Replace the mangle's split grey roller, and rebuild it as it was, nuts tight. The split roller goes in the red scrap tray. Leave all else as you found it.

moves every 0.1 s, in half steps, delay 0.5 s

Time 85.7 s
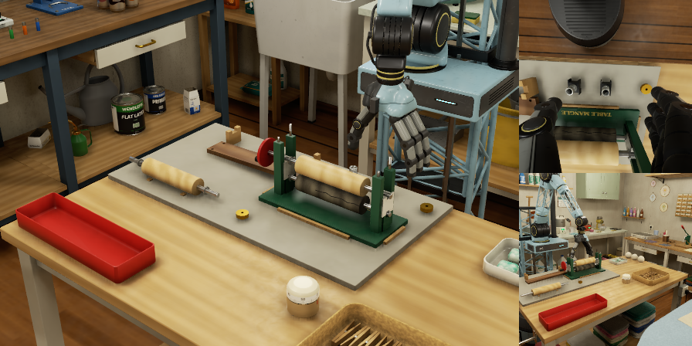C528 R567695652500600499574500433145t500414676i530584679m500583679r470584679e585540729

R475484486500538500500t500507500i500490500m500489500r500489500
R473488485500538500500t500508500i500489500m500489500r500489500
R472490487500538500500t500509500i500489500m500489500r500489500
R472490487500536500500t500509500i500489500m500489500r500489500
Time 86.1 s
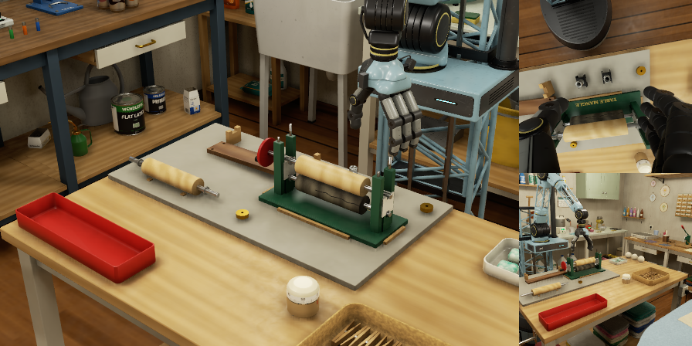C528 R561683649500600500554500416122t500424676i530571679m500570679r470570678e587538733

R474494488500536500500t500510500i500489500m500489500r500489500
R472496487500536500500t500510500i500489500m500488500r500488500
R473496485502538501500t500510500i500488500m500490500r500490500
R473496485500538503500t500510499i500495499m500495499r500495499
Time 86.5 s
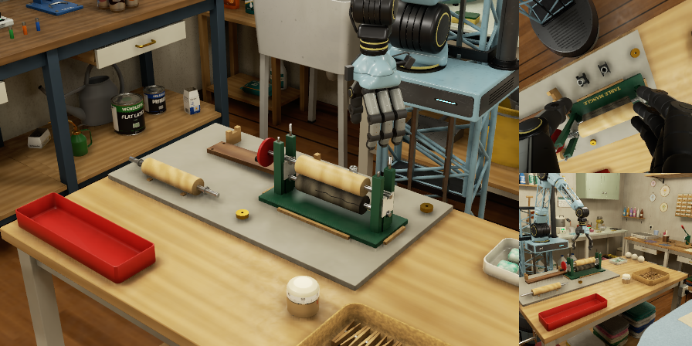C528 R556680647500600499531499405104t500430677i530560679m500558678r470559678e587539732

R473496485499536502500t500509499i500495499m500497499r500496499
R474498488500536500500t500510500r500498500
R472500487500538500500t500511500i500498500m500499500
R473504485500538500500t500509499i500495500m500495500r500495500
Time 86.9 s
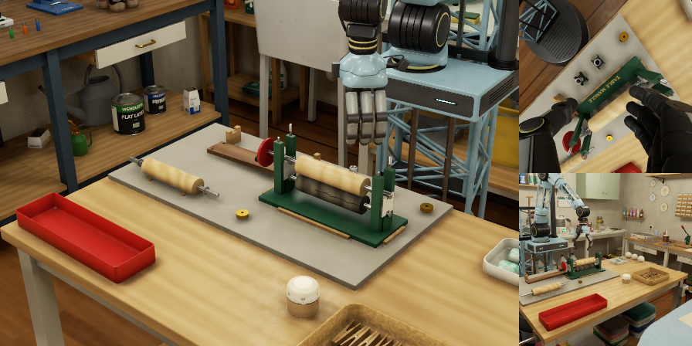C528 R550678644501600499504499400081t500441677i530547679m500545678r470546678e585539730

R475506486500538500500t500501500i500499501m500499501r500499500
R474516488500536500500t500501500
R475532486499536502500t500501500i500502500m500502500r500502500
R475546486499534502500
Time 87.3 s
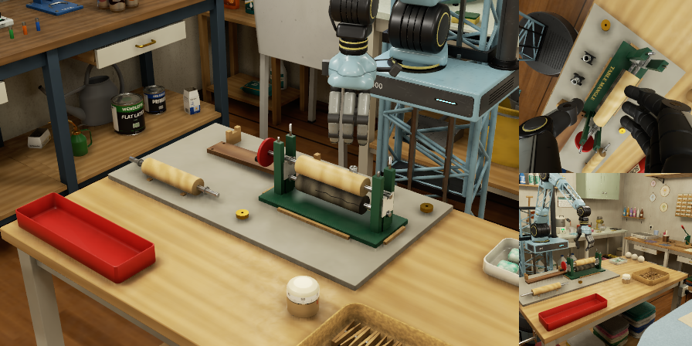C528 R544677641500600500476500403065t500451676i530540678m500539678r470539678e583541726

R484552491500524500500
R490550497500512500500
R497530500
R500510500499500502500
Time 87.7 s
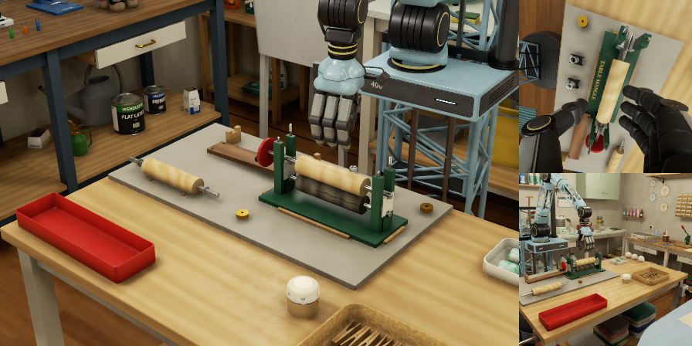C528 R539679638500600500450500414057t500457676i530538678m500537678r470537678e581543722

hold
hold
hold
R491518511495500503500
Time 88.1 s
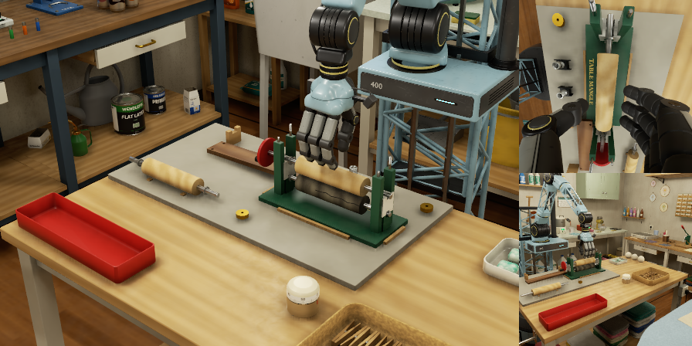C528 R535690636500600500434500424056t500459676i530539678m500538678r470538678e576547713

R483536520492500506500
R484548518492500506500
R492548509
R497538503
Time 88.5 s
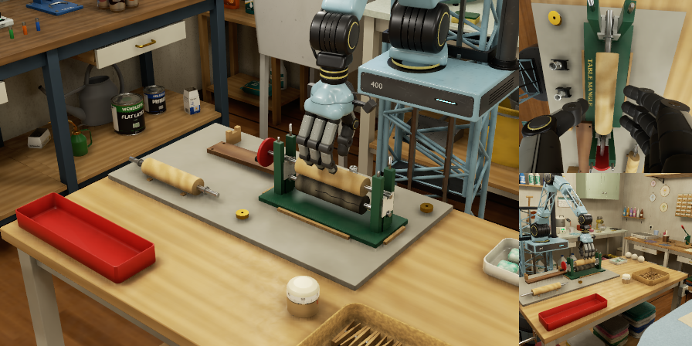C528 R535691636500600500435500424056t500459676i530539678m500538678r470538678e577547713

R499526502
hold
R502504501
hold
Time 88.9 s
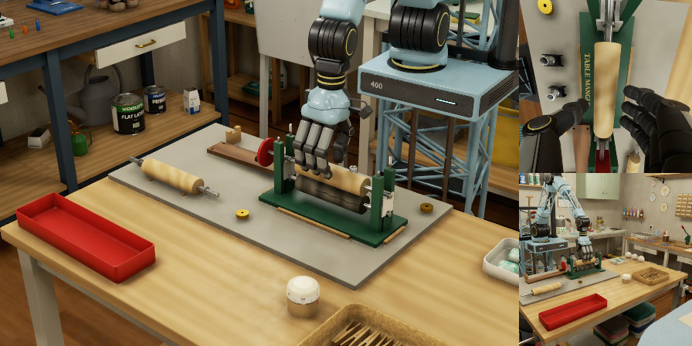C528 R532697639497600495435494424056t500459676i530539678m500538678r470538678e575547713

hold
Rt500502500i500498500m500499500r500498500
R498498499t500505500i500495500m500495500r500495500
Rt500508500i500492500m500492500r500492500
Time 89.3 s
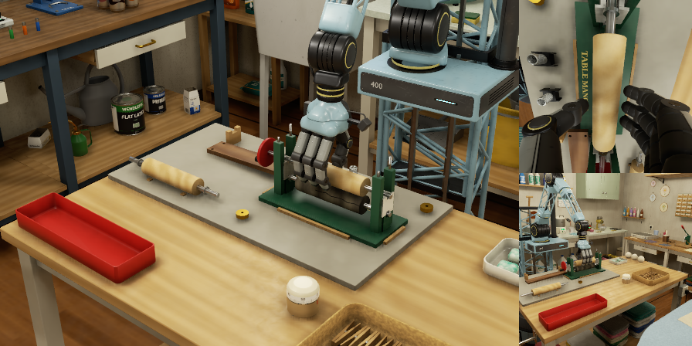C528 R532703639496600495435494425056t500459676i530539678m500538678r470538678e573549710

Rt500510500i500495500m500490500r500495500
R499500502t500505500i500495500m500495500r500495500
Rt500505500i500495500m500496500r500495500
Rt500506498i500497499m500497499r500497499
Rt500521493i500491497m500489497r500490497
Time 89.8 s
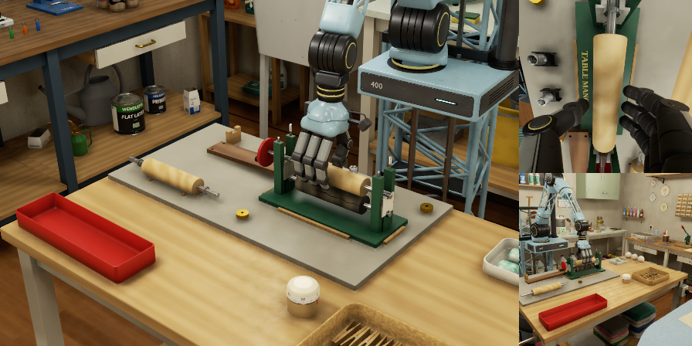C528 R532703639496600495435493425054t500460676i530537678m500537678r470537678e574549710

R500498500t500533486i500484495m500483494r500484495
R500486500t500531487m500483495
R500466500t500530488i500483495m500482495r500483495
R500438500t500528489i500484496
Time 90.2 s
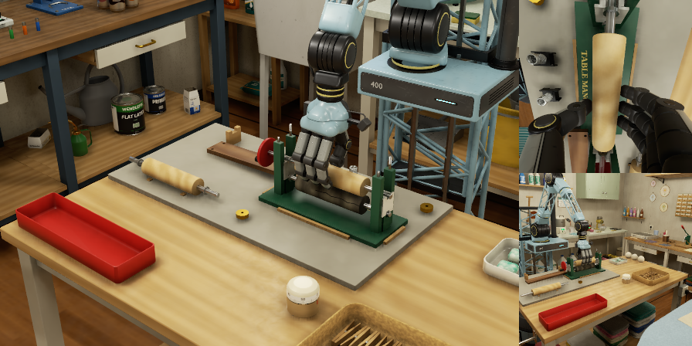C528 R532703639496600495435493425040t500467676i530531678m500530678r470531678e573549710

R500414500r500484495
R500398503t500527490m500483495r500484496
R498392506i500485496
R493394515
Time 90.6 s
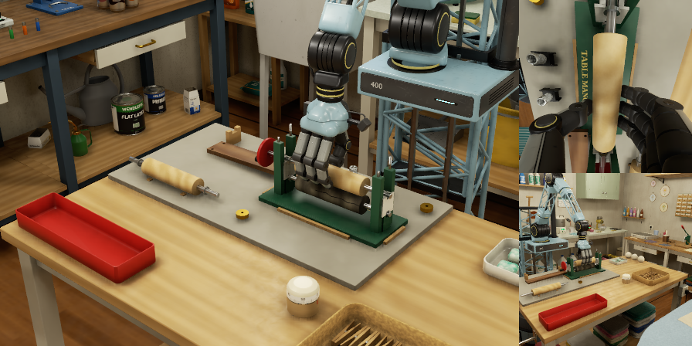C528 R532703639496600495435494425036t500470675i530530677m500529678r470530678e574549710

R487398528t500526491m500484496r500485496
R476418553t500525491i500486496
R465444575r500486496
R457484587t500524491m500485495
